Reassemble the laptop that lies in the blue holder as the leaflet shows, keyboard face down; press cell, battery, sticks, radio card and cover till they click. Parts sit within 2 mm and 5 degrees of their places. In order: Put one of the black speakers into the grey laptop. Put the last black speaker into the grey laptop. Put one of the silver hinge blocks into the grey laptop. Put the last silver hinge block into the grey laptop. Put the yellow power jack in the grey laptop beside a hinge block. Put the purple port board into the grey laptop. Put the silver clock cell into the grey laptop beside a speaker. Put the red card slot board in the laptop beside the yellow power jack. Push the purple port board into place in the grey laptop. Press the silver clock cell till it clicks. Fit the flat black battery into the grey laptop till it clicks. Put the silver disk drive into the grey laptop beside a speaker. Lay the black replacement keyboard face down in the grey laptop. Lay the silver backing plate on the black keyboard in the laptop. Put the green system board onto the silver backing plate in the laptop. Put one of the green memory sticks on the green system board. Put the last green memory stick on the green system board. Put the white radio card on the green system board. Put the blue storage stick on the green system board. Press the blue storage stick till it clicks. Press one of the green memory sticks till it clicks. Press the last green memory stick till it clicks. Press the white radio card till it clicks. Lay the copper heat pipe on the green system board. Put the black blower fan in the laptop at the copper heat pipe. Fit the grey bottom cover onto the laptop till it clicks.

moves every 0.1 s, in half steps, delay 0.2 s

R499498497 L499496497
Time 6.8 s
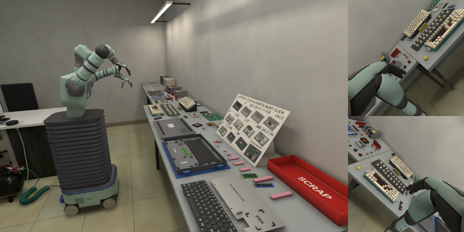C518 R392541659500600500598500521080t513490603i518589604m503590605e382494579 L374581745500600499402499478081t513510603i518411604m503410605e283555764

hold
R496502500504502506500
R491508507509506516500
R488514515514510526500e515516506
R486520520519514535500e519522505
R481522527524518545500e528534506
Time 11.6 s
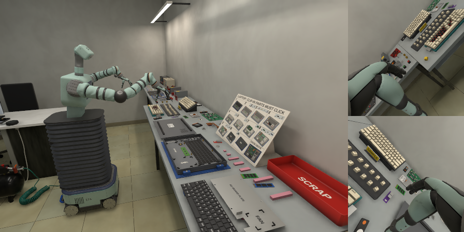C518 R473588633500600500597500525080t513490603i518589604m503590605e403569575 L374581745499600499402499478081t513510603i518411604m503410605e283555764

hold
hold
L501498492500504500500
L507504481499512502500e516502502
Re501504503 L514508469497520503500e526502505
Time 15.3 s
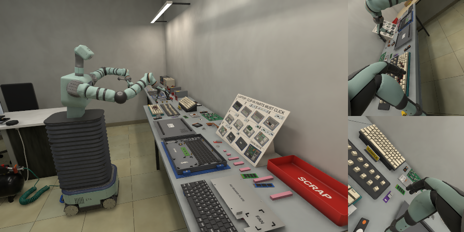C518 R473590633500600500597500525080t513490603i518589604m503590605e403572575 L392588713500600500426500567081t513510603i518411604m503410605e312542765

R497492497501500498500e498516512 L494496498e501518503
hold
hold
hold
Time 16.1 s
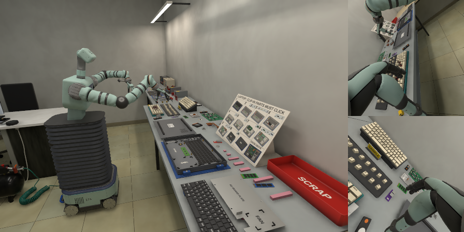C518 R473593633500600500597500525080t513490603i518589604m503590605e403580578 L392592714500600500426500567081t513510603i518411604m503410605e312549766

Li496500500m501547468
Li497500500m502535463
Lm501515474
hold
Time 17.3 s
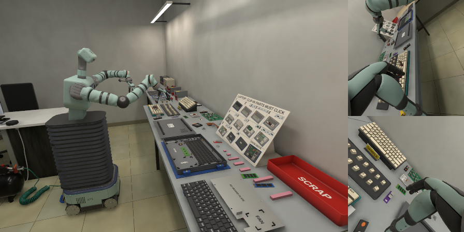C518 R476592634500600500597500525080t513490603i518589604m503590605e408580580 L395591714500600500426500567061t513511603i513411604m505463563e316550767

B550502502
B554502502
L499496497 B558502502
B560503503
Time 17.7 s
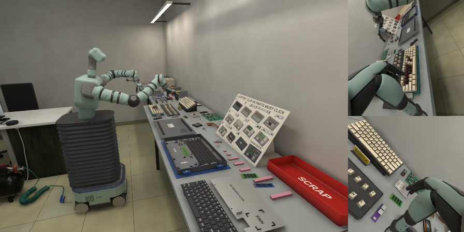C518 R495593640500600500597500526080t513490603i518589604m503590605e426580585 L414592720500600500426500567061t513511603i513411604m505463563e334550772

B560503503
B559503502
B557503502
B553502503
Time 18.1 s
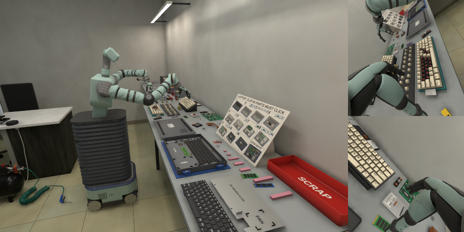C518 R521593648500600500596500527080t513490603i518589604m503590605e452580593 L439592728499600500425500566061t513511603i513411604m505463563e358550779

B547502502
B540502501
R493494497 B532501501
B524501502
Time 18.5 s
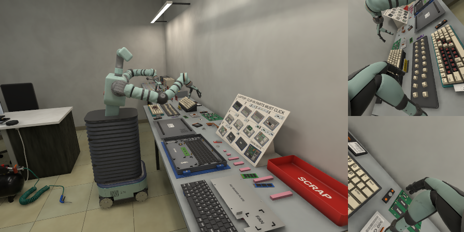C518 R544593656500600500596500527080t513490603i518589604m503590605e475580600 L461592735499600500425500566061t513511603i513411604m505463563e380549786

B515501501
B506500500
hold
hold
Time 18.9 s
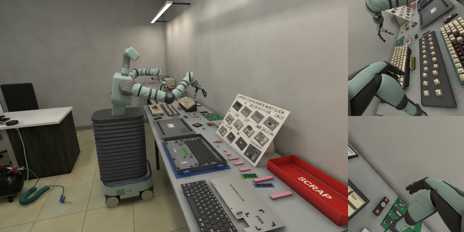C518 R555593660500600499596500528080t513490603i518589604m503590605e487581603 L472592739499600500424500565061t513511603i513411604m505463563e390549789

hold
hold
hold
hold
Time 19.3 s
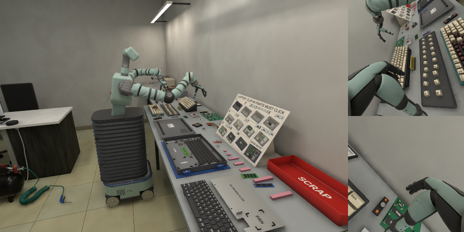C518 R554593660500600500596500528080t513490603i518589604m503590605e486580604 L471591738500600500424500565061t513511603i513411604m505463563e390549789

hold
hold
hold
R504516500t500502501i500498501m500497500 Lt500497501i500502501
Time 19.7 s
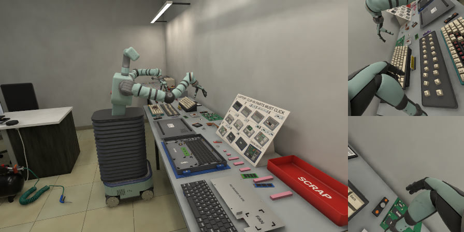C518 R555593660500600500596500528080t513490603i518589604m503590605e486580604 L472592739500600500424500565061t513511603i513411604m505463563e390549789

R514536503t500508501i500492501m500492500 Lt500492501i500508501
R521558506t500511501i500489501m500488500 Lt500489501i500511501
R525574507t500513500i500488500m500488500 Lt500488500i500511500
R527576508501498498500t500512500i500489500m500488500 Lt500489500i500512500
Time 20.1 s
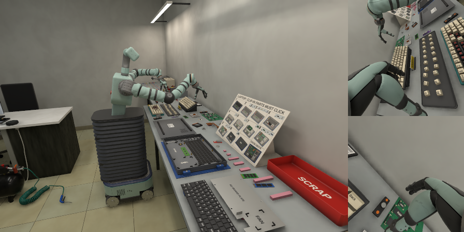C518 R556597660500600500596500528080t513493604i518586605m503586605e486581604 L472592739500600500424500565056t513507604i513415605m505463563e390549789

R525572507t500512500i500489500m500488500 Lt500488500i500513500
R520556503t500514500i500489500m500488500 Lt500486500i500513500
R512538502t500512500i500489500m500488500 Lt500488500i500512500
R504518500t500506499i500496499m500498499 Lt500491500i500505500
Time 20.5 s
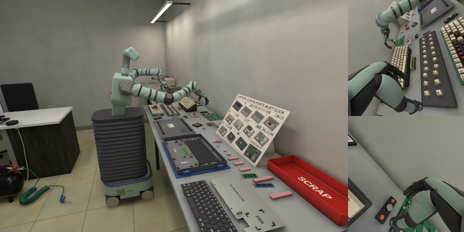C518 R562614663500600500596500529050t513508605i518570606m503571605e485584608 L472592739500600500424500565033t513493605i513431605m505463563e390549789

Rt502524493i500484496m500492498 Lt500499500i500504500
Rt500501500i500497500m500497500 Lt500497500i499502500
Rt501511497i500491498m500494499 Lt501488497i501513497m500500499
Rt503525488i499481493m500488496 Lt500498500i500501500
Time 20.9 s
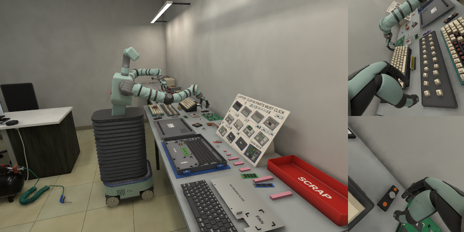C518 R564620663500600500596500529016t514528602i518555604m504559604e484584610 L472592739500600500424500565017t513482605i513441605m505463563e390549789

R498496493t499493502i500504501m500501501 Lt501487496i502513496
R497490475502504501500 Lt499504501i499495501
R493486450502508501500 Lm500500501
R492480420500512500500
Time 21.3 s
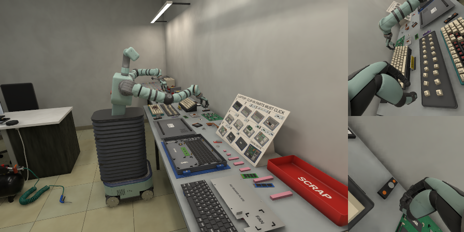C518 R564619662500600500596500528007t513533601i517551603m503554604e484585608 L472592739500600500424500565002t514472603i514451603m505463562e390549789

R490478396500514500500
R489482381500516500500
R490486372500520500500e485512415
R489488370499520502500
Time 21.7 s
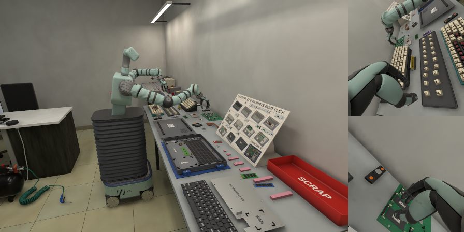C518 R563616647500600500598500520025t512520605i518558605m503558605e483589597 L472592739500600500424500565013t512478604i513443605m505463563e390549789

R487488369499520502500
R489488370500520500500
R488490372500520500500
R489492382499518502500
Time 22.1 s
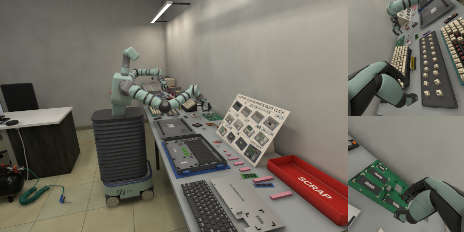C518 R561614619500600500600500506026t512520605i518558605m503558605e479592578 L472592738500600500424500565013t512479604i513443605m505463563e390549789

R490492396499516502500
R494492421500512500500
R494494447500508500500
R495494474
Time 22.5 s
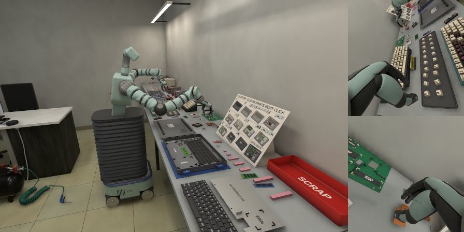C518 R560612590500600501600500491026t512520605i518558605m503558605e471591561 L472592738500600500424500565013t512479604i513443605m505463563e390549789

R498496495
hold
hold
hold
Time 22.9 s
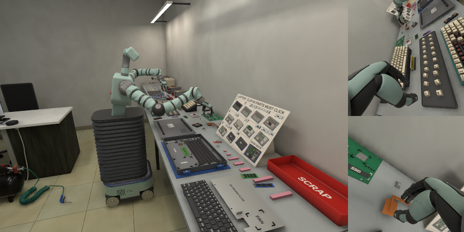C518 R559612585500600501599500488026t512520605i518558605m503558605e471591560 L472592738500600500424500565013t512479604i513443605m505463563e390549789

hold
hold
hold
L497498501
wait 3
B500500504
B499500515
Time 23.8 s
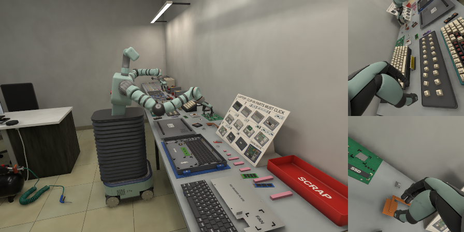C518 R559612586500600501599500488026t512520605i518558605m503558605e471591560 L472592739500600500424500565013t512479604i513443605m505463563e390549789

R497496501 B497501529
L496496500 B496501543
B496501555
B495501564
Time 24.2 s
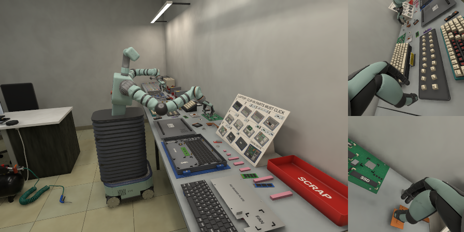C518 R563612597500600501600500495026t512520605i518558605m503558605e474591565 L465592744499600500420499560013t512479604i513443605m505463563e383549789

B494502568
B494502568
B495501565
B496501558
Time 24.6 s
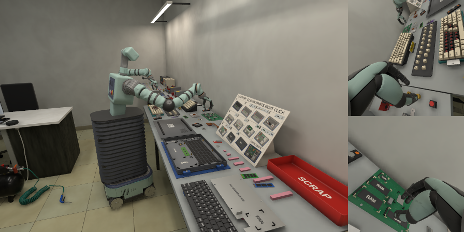C518 R567612635500600501599500515026t512520605i518558605m503558605e486591584 L442592760500600500410500543013t512479604i513443605m505463563e355549788

B496501548
B497501534
B498500519
hold
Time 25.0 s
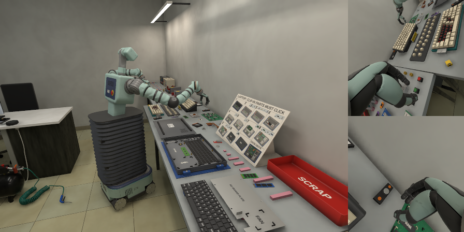C518 R565612667500600500595500531026t512520605i518558605m503558605e495591605 L421592769500600500404500528013t512479604i513443605m505463563e328549781

hold
hold
hold
hold
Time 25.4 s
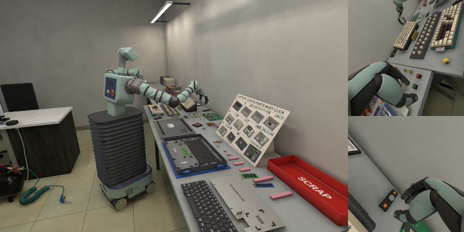C518 R564612670499600501594500533026t512520605i518558605m503558605e496591609 L419592770500600500403500526013t512479604i513443605m505463563e324549779

R515504512
R531514525
R533526527498502499500
R528536523499502497500
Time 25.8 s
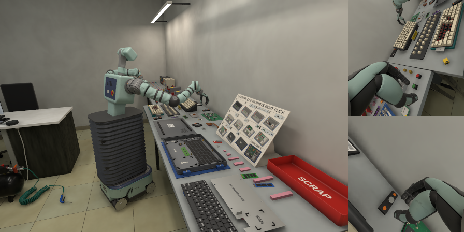C518 R567613672499600501594501533026t512520605i518558605m503558605e496590611 L418592769500600500403500526013t512479604i513443605m505463563e324549779

R515538512
R502536501
R499534497
R499530497
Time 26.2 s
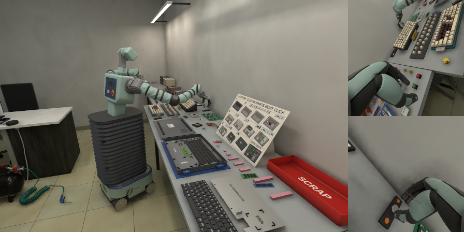C518 R572622676500600500595500532026t512520605i518558605m503558605e497590618 L419592770500600500403500526013t512479604i513443605m505463563e324549779

R498516499
R498504499
hold
Rt501500500
